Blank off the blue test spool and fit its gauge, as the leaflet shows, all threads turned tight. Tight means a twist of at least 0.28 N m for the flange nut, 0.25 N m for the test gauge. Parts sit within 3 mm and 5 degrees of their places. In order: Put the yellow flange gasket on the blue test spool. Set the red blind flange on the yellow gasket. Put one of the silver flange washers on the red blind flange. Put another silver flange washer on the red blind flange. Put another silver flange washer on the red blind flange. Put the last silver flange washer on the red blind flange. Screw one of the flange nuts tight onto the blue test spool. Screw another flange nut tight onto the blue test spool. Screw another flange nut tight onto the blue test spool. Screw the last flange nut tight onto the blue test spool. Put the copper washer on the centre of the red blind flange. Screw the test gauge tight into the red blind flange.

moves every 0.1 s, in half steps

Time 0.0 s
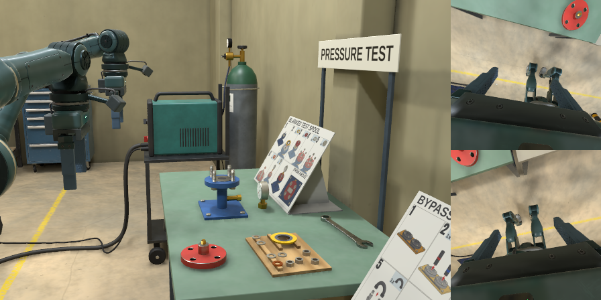C512 R433557447500600499517499401110e418516376 L429546544501600500517499402110e360510567

hold
R500494500 L500494500
R500480500e500482500 L500480500e500482500
R500464500e500464500 L500464500e500464500
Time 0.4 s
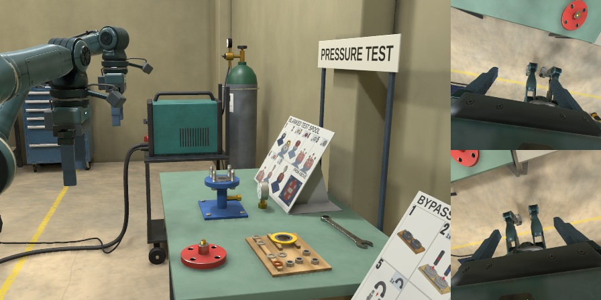C512 R433554447500600499517500401110e418515376 L429542544501600500517499402110e360509566

R500454500e500454500 L500454500e500454500
R500454500e500456500 L500454500e500454500
R500462500e500458500 L500462500e500458502
R500478500e500472498 L500478500e500472502
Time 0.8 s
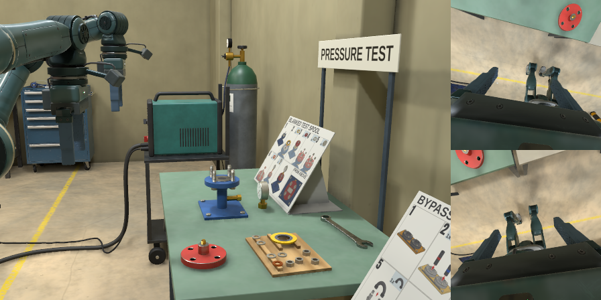C512 R433545447500600499517499401110e418505376 L429534544501600500517499402110e360500566

hold
hold
hold
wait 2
B501501501
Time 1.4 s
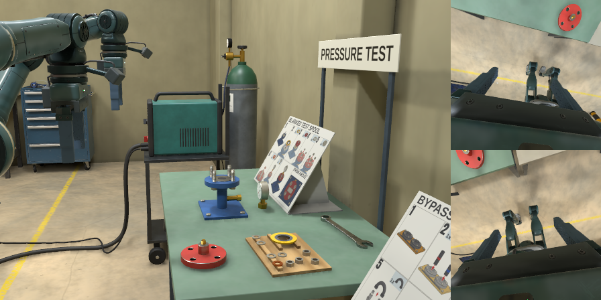C512 R433545447500600499517500401110e418504376 L429533544501600500517499402110e360498567

B503504504
B506508507
B510512511
B514516515
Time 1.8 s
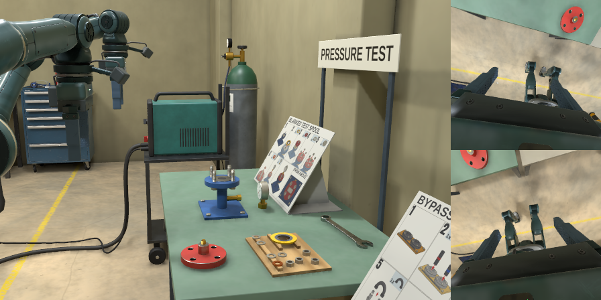C512 R435545452500600500519500402110e421504380 L429533549501600500519500402110e360498570

B517520519
B519523522
B521527525
B523530527
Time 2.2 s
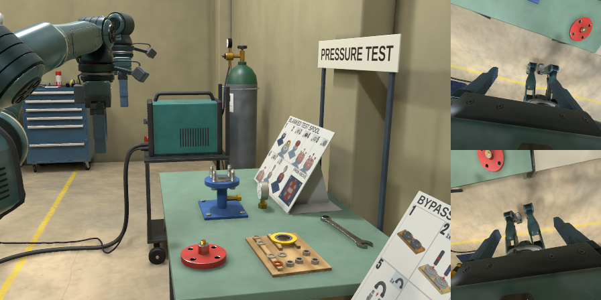C512 R441545469500600500525500403110e432504396 L429533565501600500525500403110e358498582

B526532530
B528534532
B529536534
B530539536
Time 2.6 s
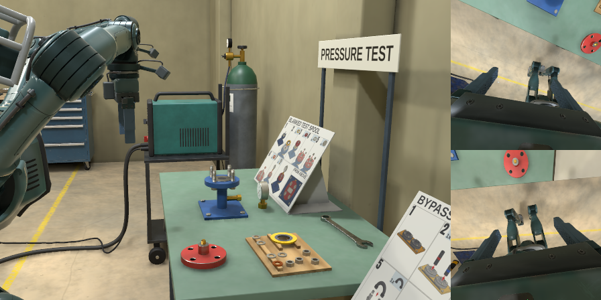C512 R448545494500600500534500406110e446504421 L428533589501600500534500406110e355498599

B531540537
B532541537
B532540537
B532540537
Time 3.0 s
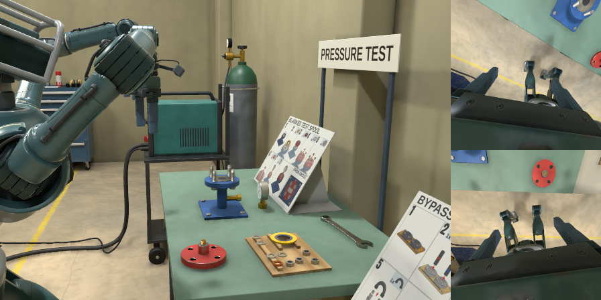C512 R453545524500600499544499410110e459504451 L423534617501600500544499410110e350498618

B532540537
B531539536
B529537535
B528536534
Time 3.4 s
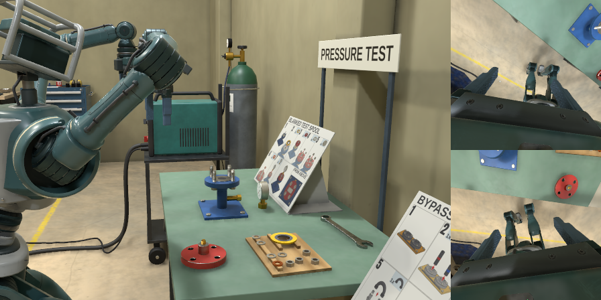C512 R455545555500600499553499415110e469504483 L415533643501600500554499416110e342498637

B526534531
B525531529
B523528526
B520525523
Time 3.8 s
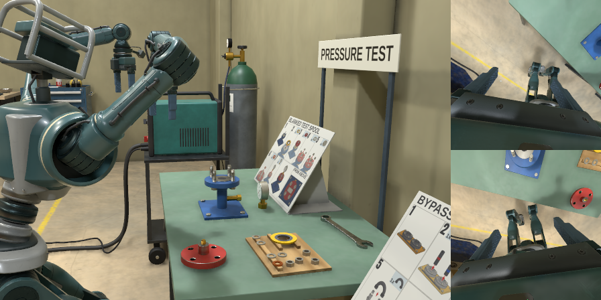C512 R455545579500600499560499420110e474504508 L406534664501600500561499421110e335498651

B518522520
B515518518
B512514514
B508510510
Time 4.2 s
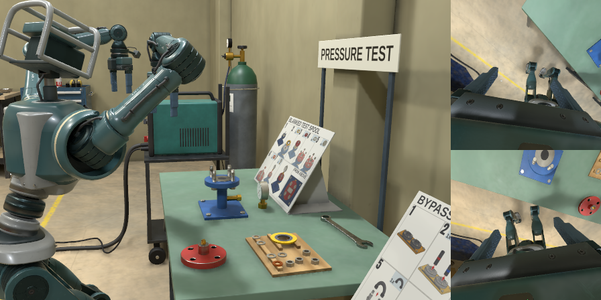C512 R453545594500600499564499424110e476504524 L400534676501600500565499424110e329498659

B505506505
hold
hold
L500500498
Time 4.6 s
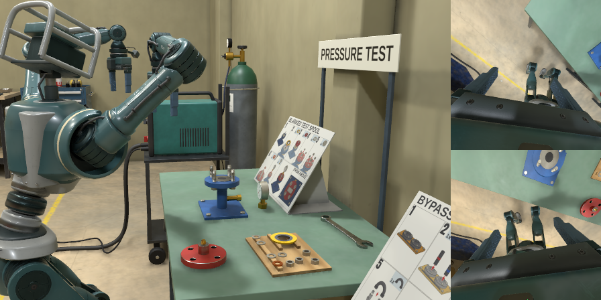C512 R453545596500600499565499424110e477504527 L399533677501600500566499425110e329498661

hold
hold
hold
R502502498500500500472
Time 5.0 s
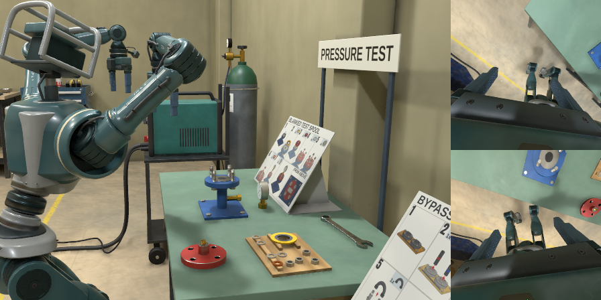C512 R453545596500600499565499424110e477504527 L399534677501600500566499425110e328498661

R515512488500504500500
R535526474502510500500
R564544455502514500500
R583558441500516500500e531550425
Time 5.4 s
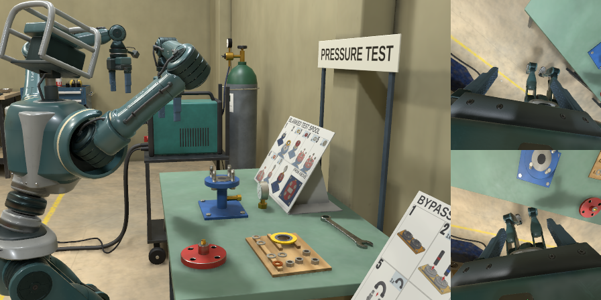C512 R460550591500600500560500420082e480509520 L399534677501600500566499425110e328498661

R594566432500516500500e526558414
R599570427500516500500e522566412
R599572425500518500500e515570417
R599572427498518500500e509570423
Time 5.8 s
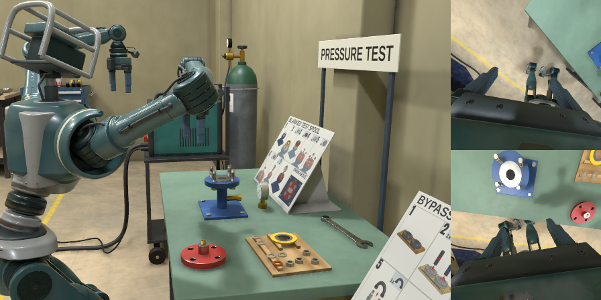C512 R480565576499600501550501413082e485523502 L399533677501600500566499425110e328498661

R601570427498518498500e502568432
R601570427498518498500e495564435
R601572427500518498500e490560443
R603572427500518498500e488554450
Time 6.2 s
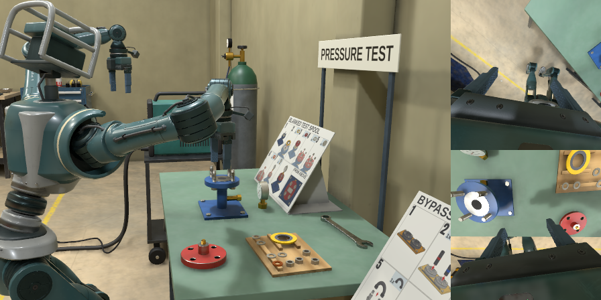C512 R500580560500600500538500408082e484536488 L399534677501600500566499425110e328498661

R603572425500518498500e487548458
R601568427500516498500
R601570427500516498500
R601570429498518500500
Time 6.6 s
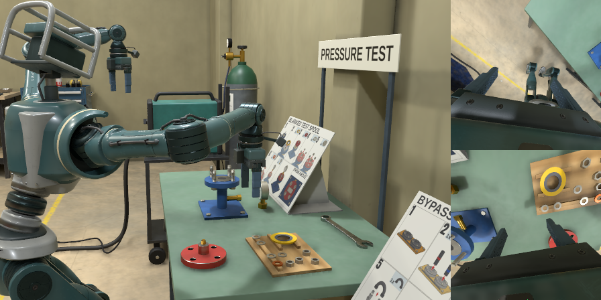C512 R521596544500600501527501404082e482546480 L399534677501600500566499425110e328498661

R598568431498518500500
R594568436500518498500
R570558454500514496500
R541544474500510498500
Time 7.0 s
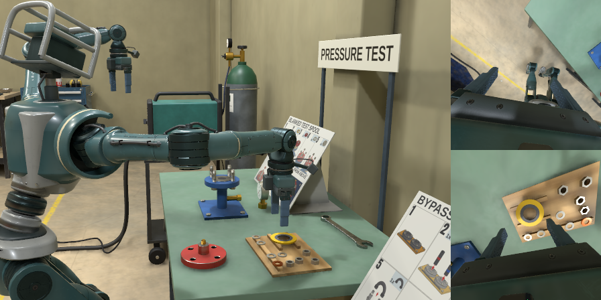C512 R539610530499600500515500401082e483549481 L399534677501600500566499425110e328498661

R519524490
hold
hold
hold
hold
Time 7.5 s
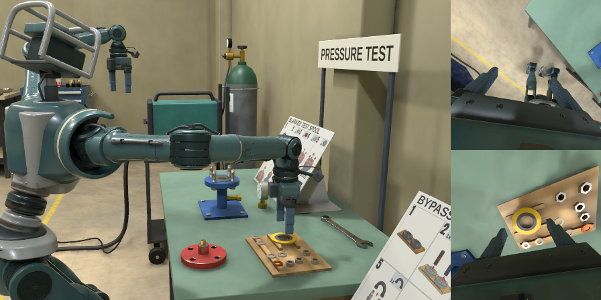C512 R541613529500600500513500401082e483549482 L399534677501600500566499425110e328498661

R498514500
R496530498
R498536498
R500530500
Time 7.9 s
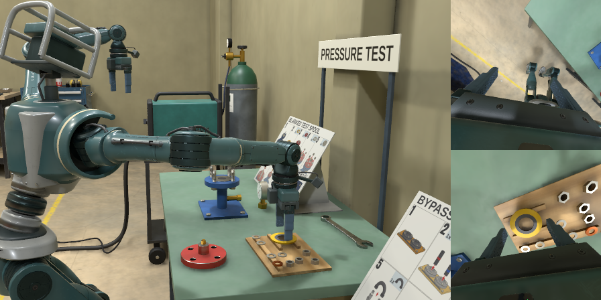C512 R541618528500600500513500401082e483550482 L399534677501600500566499425110e328498661

R500522502
R500516500
R500508500
R500504500
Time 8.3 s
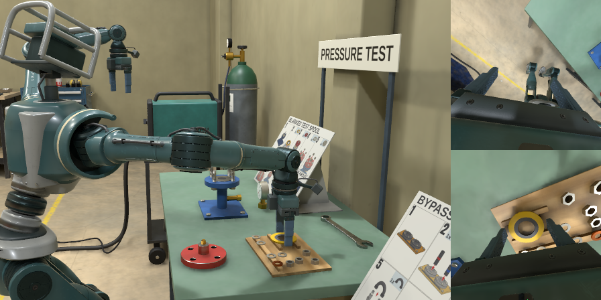C512 R541622529500600500513500401082e484551483 L399534677501600500566499425110e328498661

hold
R500502500
R500502500500502500481
hold
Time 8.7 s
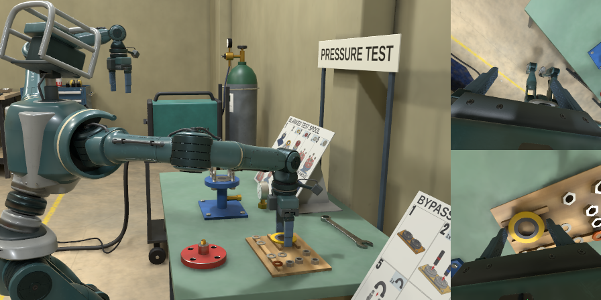C512 R541622529500600500512500401077e484551483 L399534677501600500566499425110e328498661

hold
hold
hold
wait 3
R498478502
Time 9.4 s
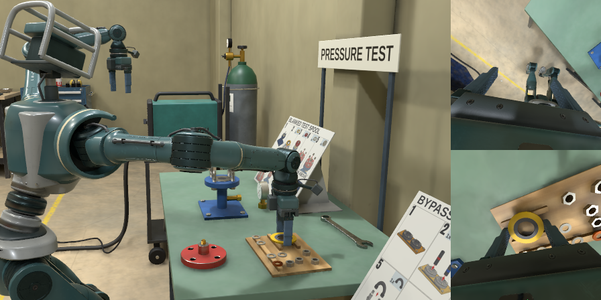C512 R541622529500600500512500401069e484551483 L399534677501600500566499425110e328498661

R493458509
R478440536500498500500
R461434562
R448432587500498500500
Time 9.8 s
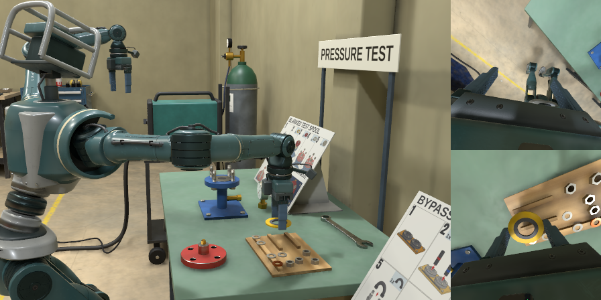C512 R536611536500600500513500401069e484549483 L399534677501600500566499425110e328498661

R438436600500498500500
R434438605500496500500e519462544
R434440603e520456555
R436438603502496502500e519458561
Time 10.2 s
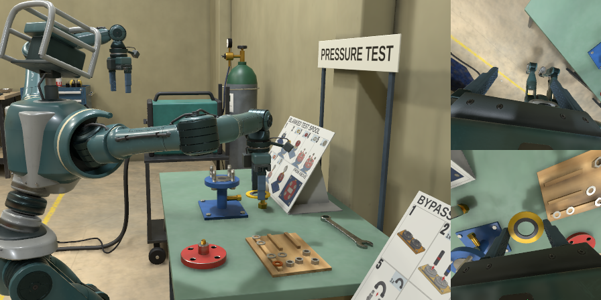C512 R523598557501600500514500401069e488542491 L399533677501600500566500425110e328498661

R434444603e518462569
R433452607e515458576
R431460609500498500500e512458586
R431472609500496500500e508464589
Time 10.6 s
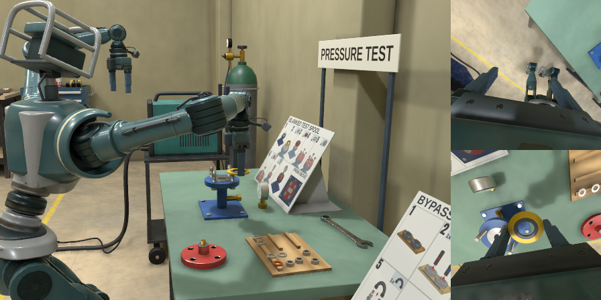C512 R510587580500600500516500401069e491533507 L399533677501600500566500425110e328498661

R436486601e504474587
R451498579502498500500e502486571
R466504552502498500500e501492548
R483504524
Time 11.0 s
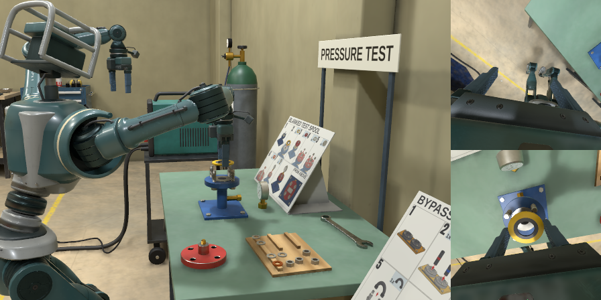C512 R499586597500600500518500402069e492529522 L399534678501600500566499425110e328498661

hold
R502500500
R502500500
hold
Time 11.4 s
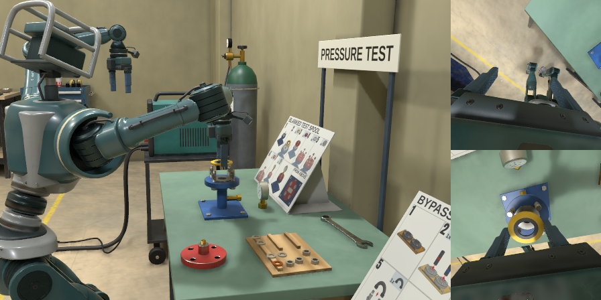C512 R499586598500600500518500402069e492529523 L399534677501600500566499425110e328498661

R502506498
R503512494
R503514494
R502514498
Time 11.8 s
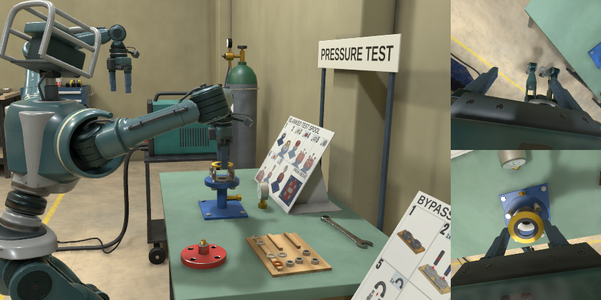C512 R499588597500600500518500402069e492530523 L399534677501600500566499425110e328498661

R500512500
R500510500
R500508500
R500510500
